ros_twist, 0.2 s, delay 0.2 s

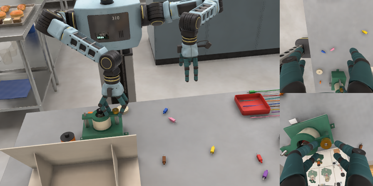R 535 1 150, 17 -4 -99, 26 97 0, 39, tips 18 -28 131, 19 28 131, -19 27 131, -19 -28 131. L 409 331 236, 0 0 -100, 100 0 0, 112, tips 19 66 131, 19 -66 131, -19 -66 131, -19 66 131. Base. Camera 1477 75 885, -82 3 -57, 8 99 -6

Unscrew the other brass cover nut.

right_twist: {linear: {x: 0.001, y: 0.001, z: -0.003}, angular: {x: 0.01, y: -0.01, z: 0.08}}
right_gripper: {position: 0.008}
right_thumb: {thumb_x: 0.000, thumb_y: 0.007, thumb_z: -0.011}
right_index: {index_x: 0.000, index_y: -0.024, index_z: -0.016}
right_middle: {middle_x: 0.000, middle_y: -0.024, middle_z: -0.017}
right_ring: {ring_x: 0.000, ring_y: 0.022, ring_z: -0.017}
left_twist: {linear: {x: 0.000, y: 0.000, z: 0.000}, angular: {x: 0.00, y: 0.00, z: 0.00}}
left_gripper: {position: 0.112}
left_thumb: {thumb_x: 0.000, thumb_y: 0.000, thumb_z: 0.000}
left_index: {index_x: 0.000, index_y: 0.000, index_z: 0.000}
left_middle: {middle_x: 0.000, middle_y: 0.000, middle_z: 0.000}
left_ring: {ring_x: 0.000, ring_y: 0.000, ring_z: 0.000}
cmd_vel: {linear: {x: 0.000, y: 0.000}, angular: {z: 0.00}}
